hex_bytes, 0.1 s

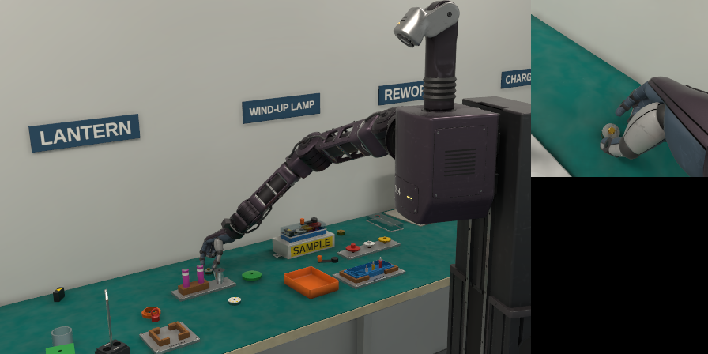R -190 705 1732, -28 91 -30, -73 0 68, 21, tips 13 16 105, 13 63 105, 5 37 63, -9 34 55, -18 33 50. Base. Camera 737, -1 25 97, 100 3 0

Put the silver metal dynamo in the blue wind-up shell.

7EC801830800800800BC3800800800800800800800800800800800800800800800800800800
